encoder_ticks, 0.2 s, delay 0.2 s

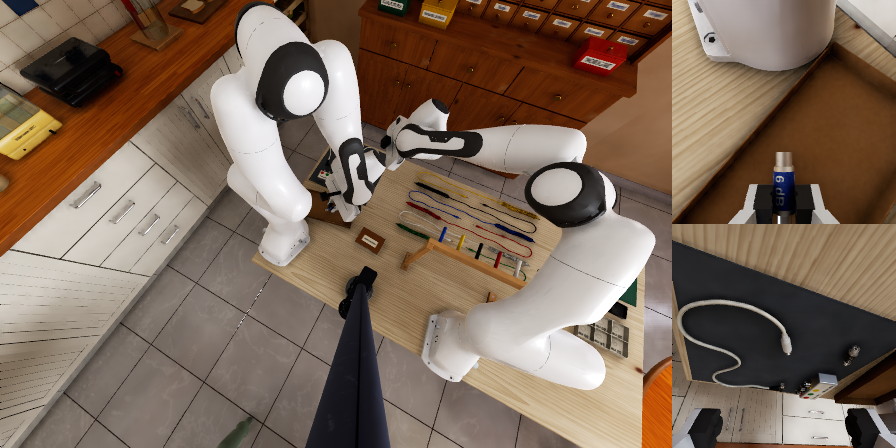R joints 10 51 43 96 -9 36 -70, 516 189 120, -20 41 -89, -90 -44 0, 80. L joints -3 7 32 166 -8 48 4, 224 261 53, -52 35 -78, 56 83 0, 13. Camera -113 30 885, 31 20 -93, 53 -85 0
2165,2627,2534,3135,1942,2459,1250,80,2018,2130,2416,3932,1957,2589,2097,13

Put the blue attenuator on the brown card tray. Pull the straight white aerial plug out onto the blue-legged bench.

2165,2626,2534,3135,1942,2459,1250,80,2041,2232,2370,3914,1869,2528,2172,0
